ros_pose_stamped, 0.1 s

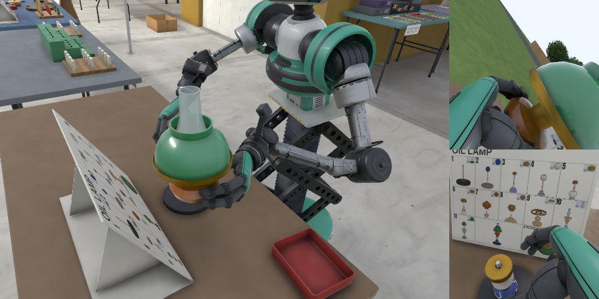R 525 192 156, -8 58 -81, 99 13 -1, 72, tips 15 3 124, 24 90 125, 6 91 125, -10 40 66, -21 39 60. L 563 457 243, 100 0 5, 0 -100 4, 80, tips 13 3 125, 23 -91 126, 5 -93 125, -8 -30 77, -22 -42 51. Base. Camera 711 898 618, -34 -76 -55, -92 38 5
right_pose: {position: {x: 0.5246, y: 0.1924, z: 0.1563}, orientation: {x: -0.628, y: -0.714, z: -0.200, w: 0.235}}
right_gripper: {position: 0.0721}
right_thumb: {thumb_x: 0.0149, thumb_y: 0.0034, thumb_z: 0.1244}
right_index: {index_x: 0.0236, index_y: 0.0905, index_z: 0.1251}
right_middle: {middle_x: 0.0061, middle_y: 0.0905, middle_z: 0.1254}
right_ring: {ring_x: -0.0098, ring_y: 0.0400, ring_z: 0.0660}
right_little: {little_x: -0.0212, little_y: 0.0389, little_z: 0.0595}
left_pose: {position: {x: 0.5634, y: 0.4570, z: 0.2434}, orientation: {x: 0.690, y: 0.013, z: 0.723, w: 0.013}}
left_gripper: {position: 0.0796}
left_thumb: {thumb_x: 0.0129, thumb_y: 0.0026, thumb_z: 0.1252}
left_index: {index_x: 0.0235, index_y: -0.0906, index_z: 0.1260}
left_middle: {middle_x: 0.0049, middle_y: -0.0934, middle_z: 0.1253}
left_ring: {ring_x: -0.0084, ring_y: -0.0303, ring_z: 0.0772}
left_little: {little_x: -0.0221, little_y: -0.0416, little_z: 0.0505}
base: {forward: 0.0000, left: 0.0000, turn_left: 0.000}

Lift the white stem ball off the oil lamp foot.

right_pose: {position: {x: 0.5247, y: 0.1952, z: 0.1555}, orientation: {x: -0.633, y: -0.710, z: -0.204, w: 0.233}}
right_gripper: {position: 0.0723}
right_thumb: {thumb_x: 0.0148, thumb_y: 0.0036, thumb_z: 0.1245}
right_index: {index_x: 0.0236, index_y: 0.0903, index_z: 0.1251}
right_middle: {middle_x: 0.0061, middle_y: 0.0908, middle_z: 0.1254}
right_ring: {ring_x: -0.0104, ring_y: 0.0404, ring_z: 0.0663}
right_little: {little_x: -0.0207, little_y: 0.0383, little_z: 0.0598}
left_pose: {position: {x: 0.5627, y: 0.4558, z: 0.2452}, orientation: {x: 0.690, y: 0.012, z: 0.724, w: 0.013}}
left_gripper: {position: 0.0651}
left_thumb: {thumb_x: 0.0186, thumb_y: -0.0440, thumb_z: 0.1222}
left_index: {index_x: 0.0221, index_y: -0.0691, index_z: 0.1254}
left_middle: {middle_x: 0.0059, middle_y: -0.0695, middle_z: 0.1222}
left_ring: {ring_x: -0.0085, ring_y: -0.0313, ring_z: 0.0799}
left_little: {little_x: -0.0220, little_y: -0.0416, little_z: 0.0505}
base: {forward: 0.0000, left: -0.0001, turn_left: 0.000}
